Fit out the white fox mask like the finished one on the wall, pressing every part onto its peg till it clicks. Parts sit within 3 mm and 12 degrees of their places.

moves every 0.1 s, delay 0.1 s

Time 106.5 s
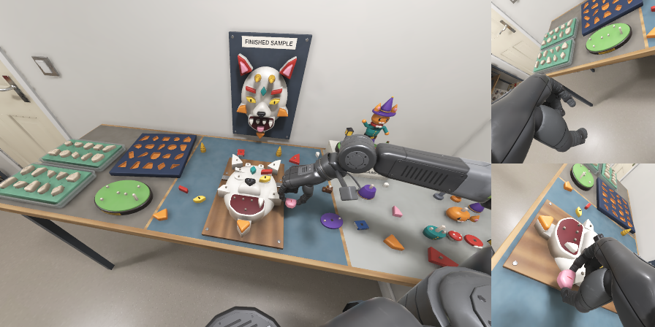C542 R531608328501600500404501526015t515526624i515568625m506545563r490543556l478542551e622554289 L377580254500600500535500406024t515480624i515426625m506456574r490460566l479461559e387548155

R442493501500495500500e462500551
R450494500500497500500e462501542
R458495500500498500500
R472497501
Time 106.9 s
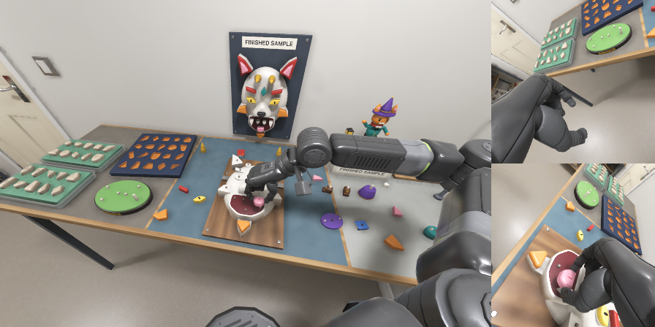C542 R507606328501600500402501519015t515526624i515568625m506545563r490543556l478542551e607555310 L377580254500600500535500406024t515480624i515426625m506456574r490460566l479461559e387548154

R486498501
R497499501
hold
R502500501500500501500
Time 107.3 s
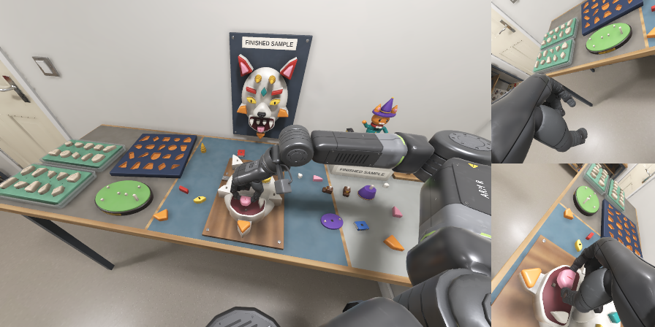C542 R500605328501600500402501519015t515526624i515568625m506545563r490543556l478542551e601555315 L377581254500600500535500406024t515480624i515426625m506456574r490460566l479461559e387548154

R501500501
hold
hold
hold
hold
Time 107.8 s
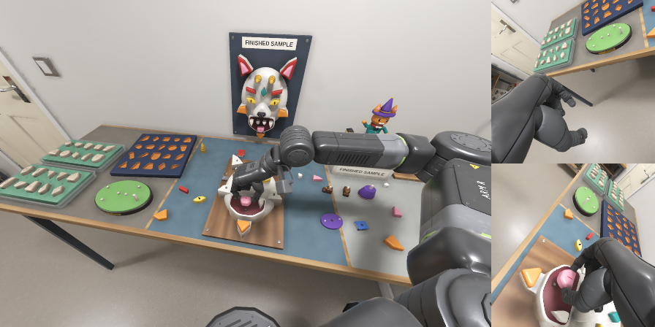C542 R500605328500600500402500519015t515526624i515568625m506545563r490543556l478542551e601555315 L377581254500600500535500406024t515480624i515426625m506456574r490460566l479461559e387548154

R501500501
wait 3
R501510501501499500500
R501520501501498500500
R501523501t500508499
R500517501500499500500
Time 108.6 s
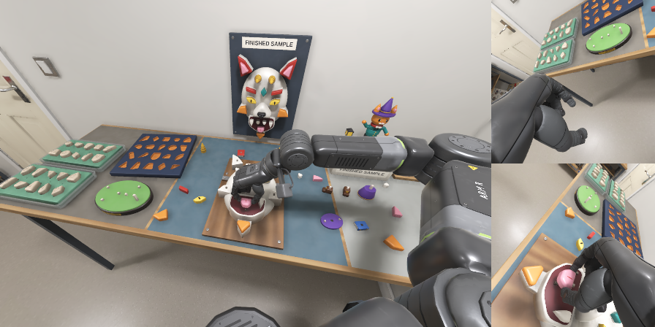C542 R500609328500600501402500517015t515526624i515568625m506545563r490543556l478542551e601557315 L377581254500600500535500406024t515480624i515426625m506456574r490460566l479461559e387548154

R500512500
R500507501
R500505501
R500504501
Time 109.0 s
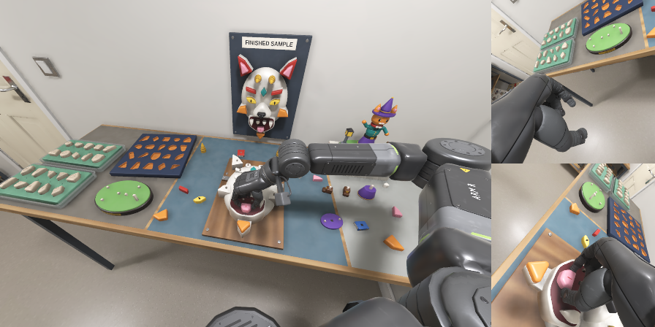C542 R500614328500600501401500517016t515526624i515568625m506545563r490543556l478542551e601559315 L377581254500600500535500406024t515480624i515426625m506456574r490460566l479461559e387548154

R500505500
R501505501
R501504501
hold
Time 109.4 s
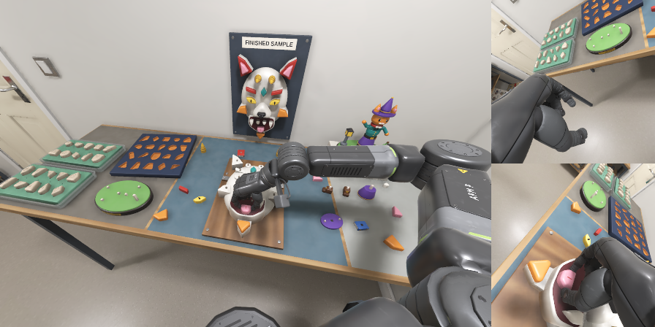C542 R500616328500600501401500517016t515526624i515568625m506545563r490543556l478542551e601560315 L377581254500600500535500406024t515480624i515426625m506456574r490460566l479461559e387548154

hold
R500500501t500504499i500495499
R500499501t501500500i500499500
Rt500499500i500501500
Rt500499500i500502500
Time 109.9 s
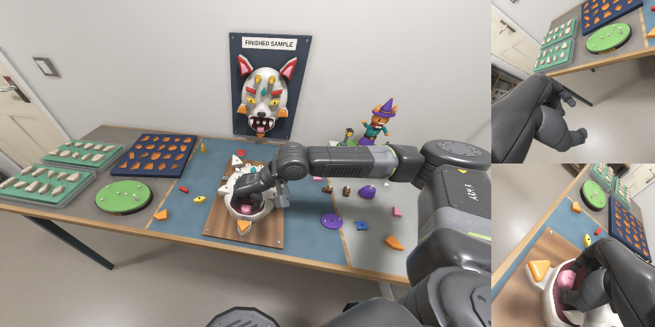C542 R500616328500600501401500517017t515525625i515569625m506545563r490543556l478542551e601560315 L377581254500600500535500406024t515480624i515426625m506456574r490460566l479461559e387548154

Rt500498500i500502500
Rt500497500i500503500
Rt500494500i500505500m500499504r500498504l501498502
Ri500503500m500498507l500499502
Rt500497500i500502500m500498508r500498507l501498505
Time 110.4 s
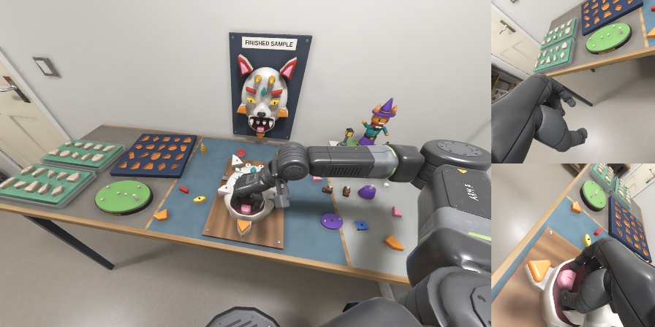C542 R500616328500600501401500517023t515521625i515574625m506544565r490542558l478541552e601560315 L377581254500600500535500406024t515480624i515426625m506456574r490460566l479461559e387548154

R501499501m500500506l500500504
R501495501m500501505l500499503
R500491501t500504500i500498500r500500504l500499504
R499488500t500506500i500496500
